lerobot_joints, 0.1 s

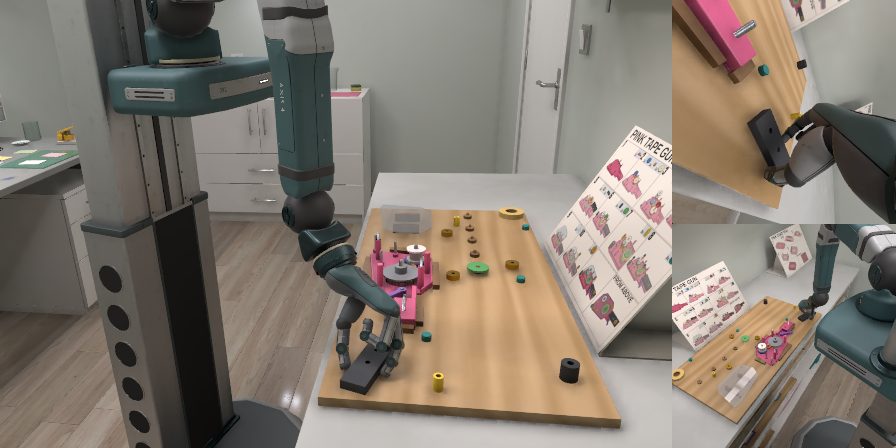R joints 27 74 106 -45 -41, 514 -242 31, 4 -47 -88, 100 9 0, 28, tips 14 17 124, 16 75 125, 7 45 62. Torso joints 836. Base. Camera 771 -843 493, -41 84 -36, 90 43 -3
{"j1.pos": 26.8, "j2.pos": 74.0, "j3.pos": 106.0, "j4.pos": -45.2, "j5.pos": -41.4, "grip.pos": 29, "thumb_x.pos": 13.6, "thumb_y.pos": 17.0, "thumb_z.pos": 124.4, "index_x.pos": 16.0, "index_y.pos": 75.5, "index_z.pos": 125.3, "middle_x.pos": 6.7, "middle_y.pos": 45.0, "middle_z.pos": 62.3, "t1.pos": 835.8, "forward.pos": 0.0, "left.pos": 0.0, "turn_left.pos": 0.0}

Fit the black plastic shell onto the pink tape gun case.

{"j1.pos": 26.6, "j2.pos": 73.3, "j3.pos": 106.1, "j4.pos": -43.0, "j5.pos": -37.0, "grip.pos": 30, "thumb_x.pos": 13.8, "thumb_y.pos": 17.4, "thumb_z.pos": 124.4, "index_x.pos": 15.9, "index_y.pos": 75.4, "index_z.pos": 125.3, "middle_x.pos": 6.7, "middle_y.pos": 45.1, "middle_z.pos": 62.2, "t1.pos": 835.8, "forward.pos": -0.1, "left.pos": 0.0, "turn_left.pos": 0.0}
